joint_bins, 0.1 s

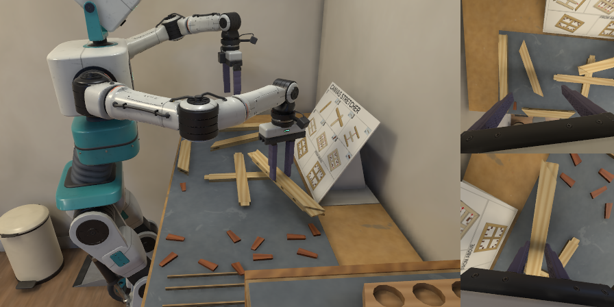R joints 85 47 -87 79 -93 89 116, 538 -307 86, -1 0 -100, -99 -11 1, 39. L joints 107 20 -93 80 105 -96 60, 500 80 230, 0 0 -100, 0 -100 0, 128. Torso joints 363. Base. Camera 162 -1144 613, 23 86 -45, 96 -27 -3

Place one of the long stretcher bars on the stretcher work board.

128 113 128 114 127 128 144 1 128 128 128 128 128 128 128 255 128 128 128 128
